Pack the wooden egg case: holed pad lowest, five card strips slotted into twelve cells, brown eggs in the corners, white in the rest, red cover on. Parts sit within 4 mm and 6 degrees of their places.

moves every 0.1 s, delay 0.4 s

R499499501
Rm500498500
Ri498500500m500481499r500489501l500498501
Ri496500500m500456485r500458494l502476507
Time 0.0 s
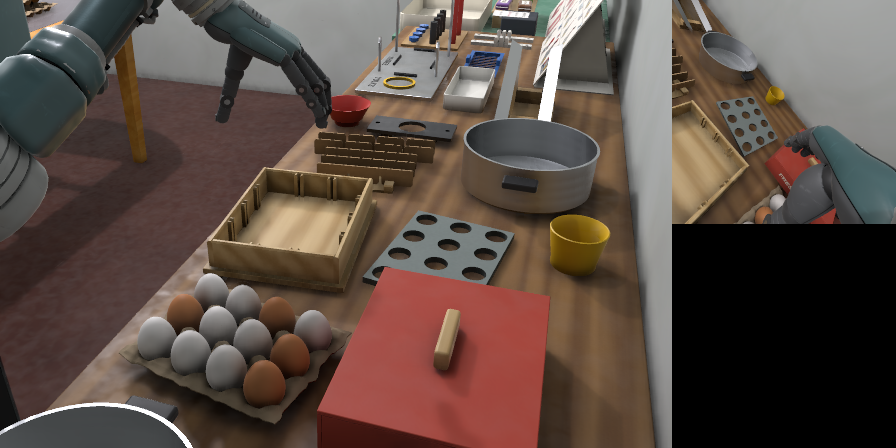C530 R479574445499600500600501504096t515488623i521606624m504606625r487607622l472604602e422559375

Ri495500500m502445462r502437467l506446496
Rm502459456r503449447l507439468
Ri498500500m502482469r502476456l505461455
Rl501489465
Rm500499493r500500496l500501483
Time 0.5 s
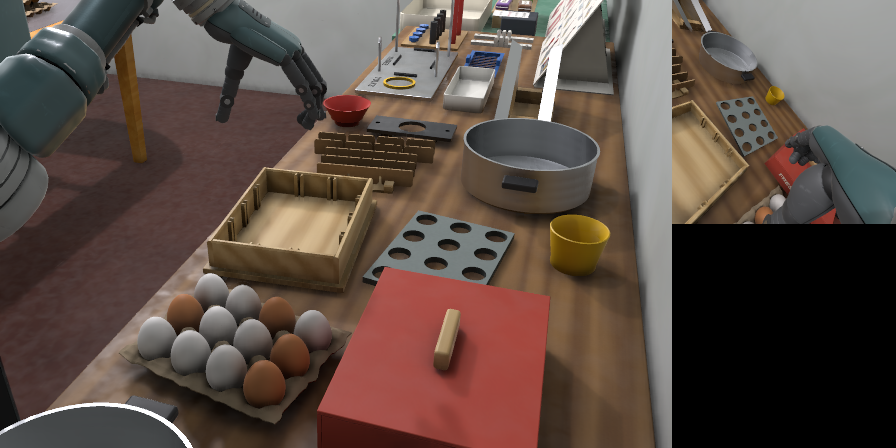C530 R479574445499600500600501504081t515488623i517606624m504562610r488563614l474577609e422559375

Rr500500498
Rr500501496l501500497 B502503497
B506511490
Rr500500498 B513522481
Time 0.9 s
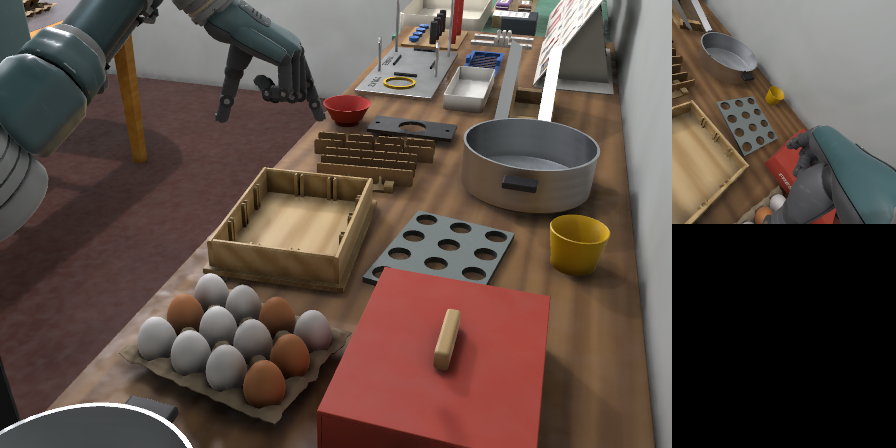C530 R479574445499600500600501504072t515488623i516605624m506544576r490539570l478539562e422559375

Rr500500499 B520533472
B525542464
B529548458
B533551454
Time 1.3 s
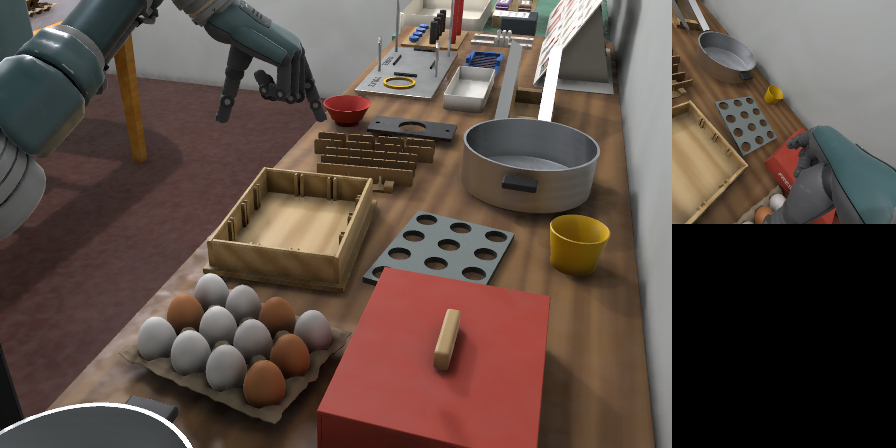C530 R480574445499600500600501501072t515488623i516605624m506544575r490540567l479539560e422559378

B534553452
B534553453
B532551455
B529546459
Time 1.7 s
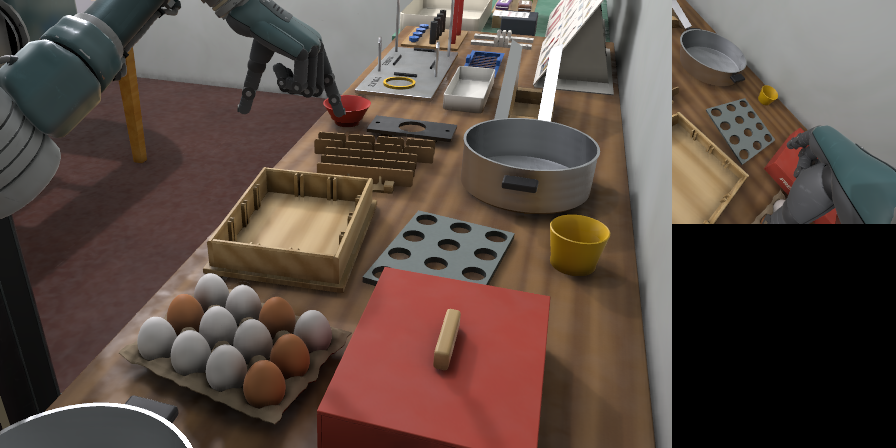C530 R487574451499600500599501489072t515488623i516605624m506543575r490540566l479539560e421559390

B524540464
B519531472
B513521481
B506511490
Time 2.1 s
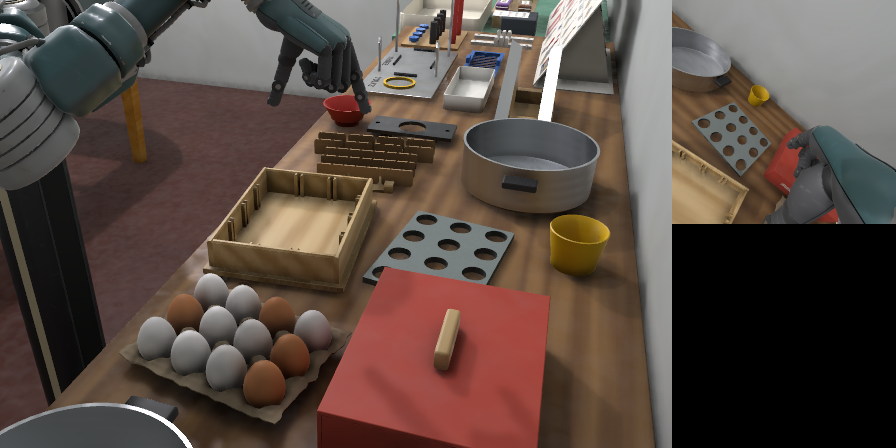C530 R495574456499600500597501475072t515488623i516605624m506543575r490540566l479539560e420559405

hold
hold
hold
R501500503
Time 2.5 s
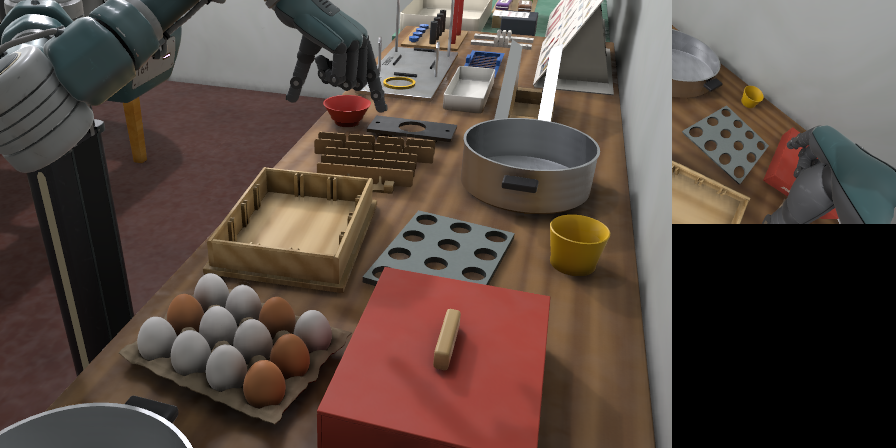C530 R499574457499600500595501469072t515488623i516605624m506543575r490540566l479539560e421559411

hold
hold
hold
R500501501500501500500
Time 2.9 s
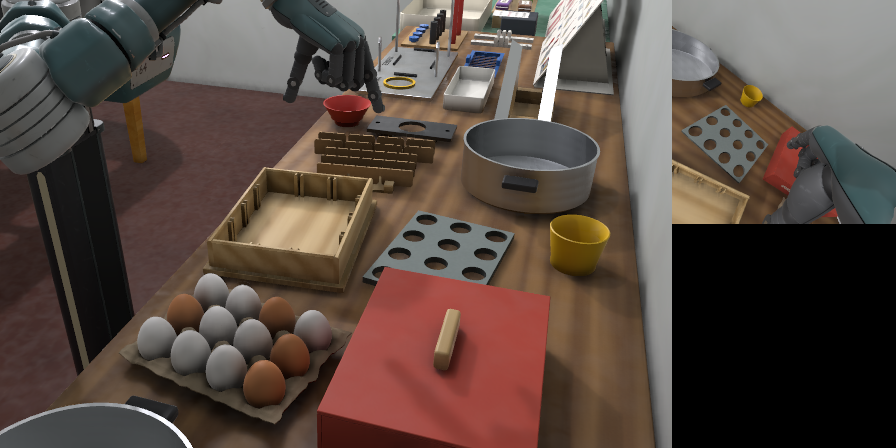C530 R498574456499600500595501469072t515488623i516605624m506543575r490540566l479539560e421559411

R504508503500507500500t500506501i500495501
R509517504500514500500t500511501i500489501
R515527506500522500500t500511501i500489501
R519535506500528500500t500512500i500488500
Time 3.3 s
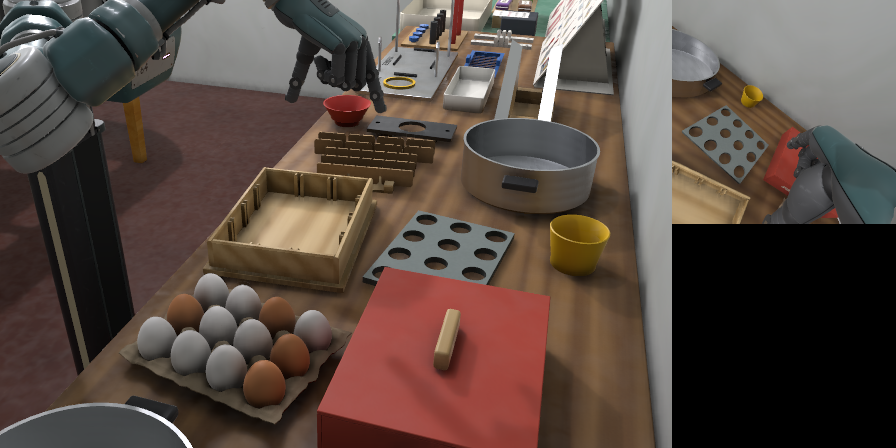C530 R499574457499600500595501469072t515488623i516605624m506543575r490540566l479539560e421559411

R521539507499531500500t500513500i500487500e532504514
R521540507499531500500t500513500i500487500e532492516
R521538507499532500500t500513500i500487500e533489518
R522538507500532500500t500512500i500489500
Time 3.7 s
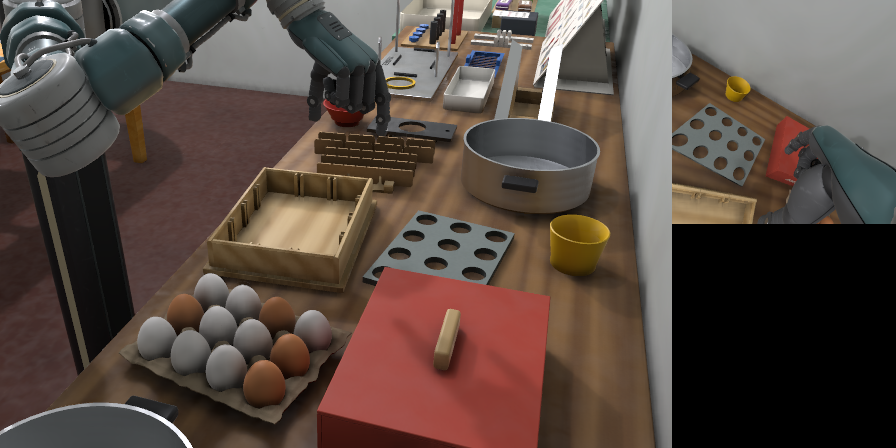C530 R505586458499600501581501441052t515500624i516592625m506543575r490540566l479539560e431563415

R525537508500532500500i500495500
R528535509500532500500t500502500i500496500
R532529510499532500500t500502500i499498500
R534526510499531500500i500496500m500500499l500500499
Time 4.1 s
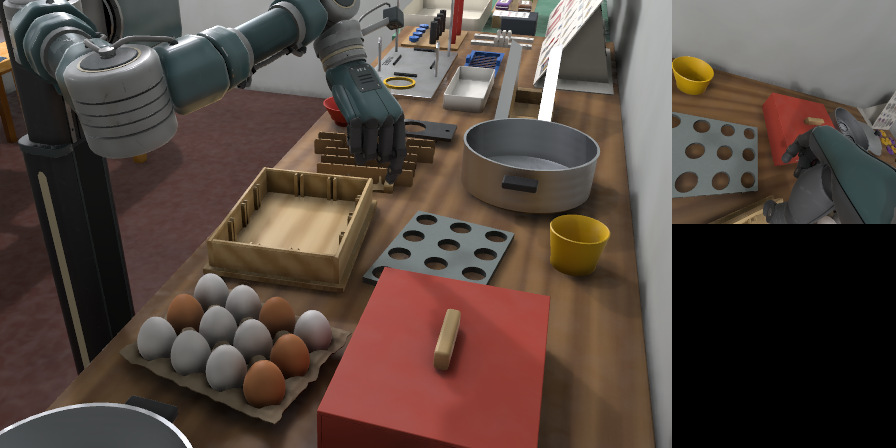C530 R515603461499600500544501410028t515516624i516576625m506543575r490540566l479539560e446561423

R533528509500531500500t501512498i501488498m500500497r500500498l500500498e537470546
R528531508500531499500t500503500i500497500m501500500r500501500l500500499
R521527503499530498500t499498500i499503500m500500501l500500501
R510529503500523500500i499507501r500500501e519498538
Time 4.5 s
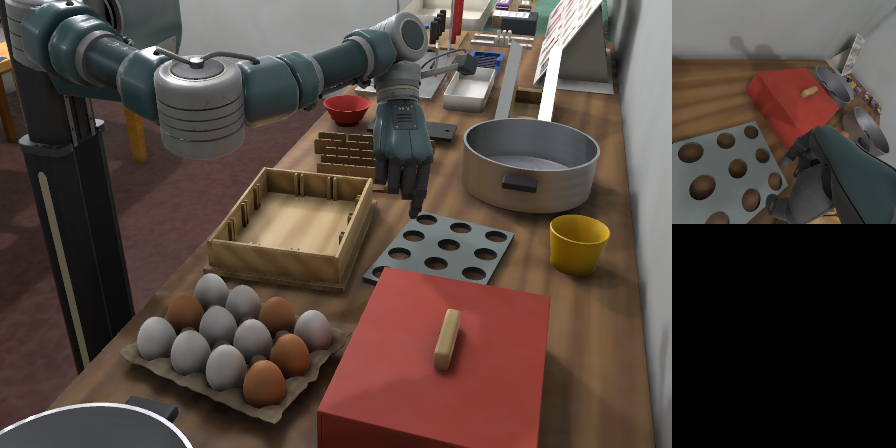C530 R530619465498600501492501400021t515521624i515571625m506543574r490540566l479539559e463569440

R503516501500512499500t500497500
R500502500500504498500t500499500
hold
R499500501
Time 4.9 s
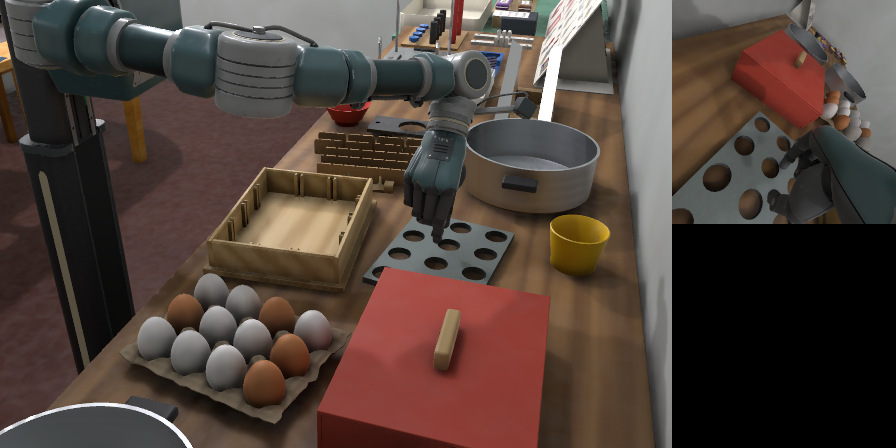C530 R538631466498600500457500410020t515522624i515571625m506543574r490541566l478539560e475563458

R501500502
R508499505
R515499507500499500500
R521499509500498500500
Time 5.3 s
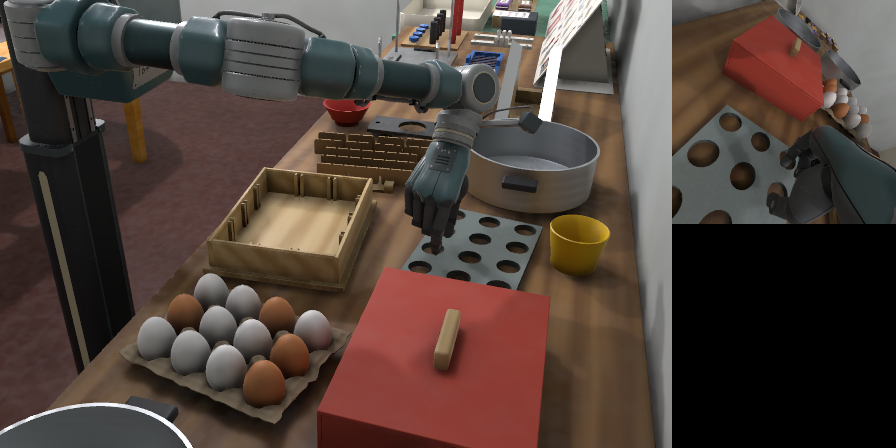C530 R538631466500600500454500411022t515521624i515572625m506543574r490540566l478539560e475561459

R521498508499498500500
R513498506499499500500
hold
hold
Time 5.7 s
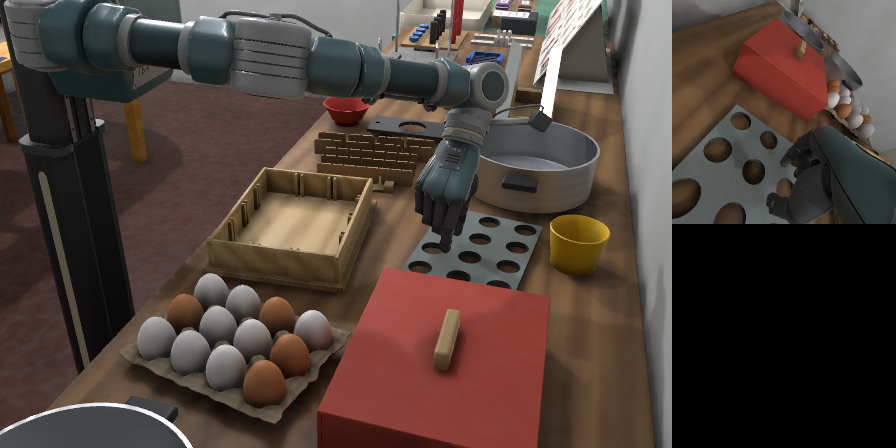C530 R545631468500600501455501411022t515521624i515572625m506543574r490540566l478539560e478563468

hold
hold
hold
R498499501
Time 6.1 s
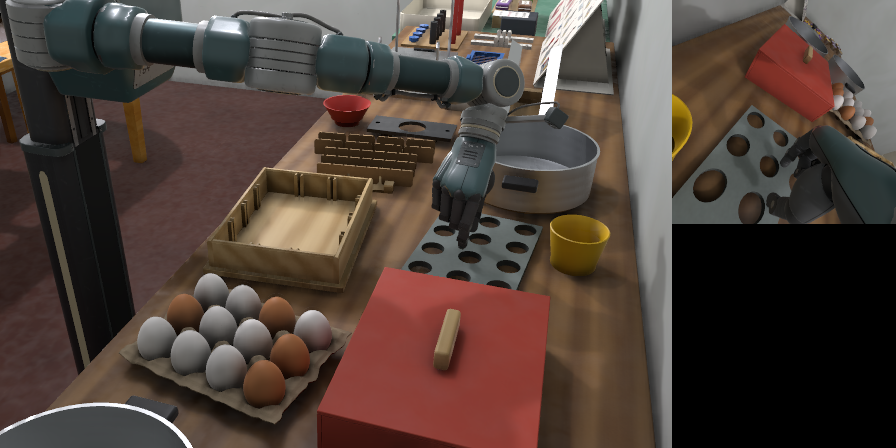C530 R548631469500600500456500410022t515521624i515572625m506543574r490540566l478539560e480565474

R497499502
hold
hold
hold
R507506504500499500500t500505500i500495500
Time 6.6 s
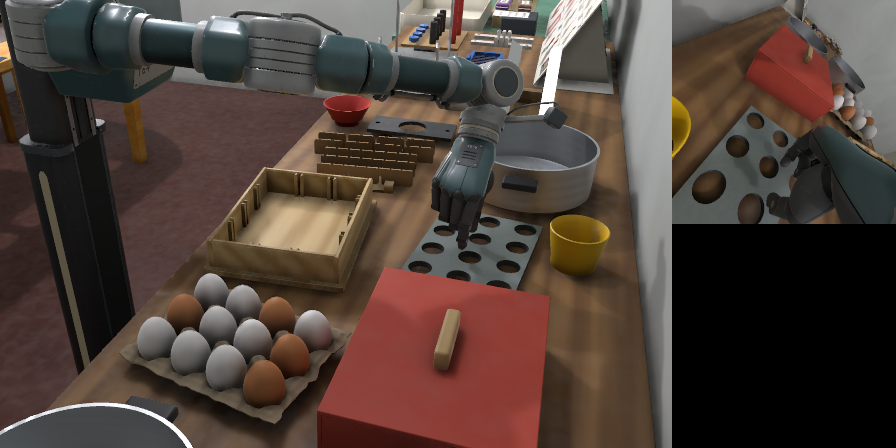C530 R548631469500600500456500410022t515521624i515572625m506543574r490540566l478539560e480565474

R513514505499498500500
R508515505i500495500
R501511503t500504500i500495500
R497506500i500495500
Rt500503500i500495500
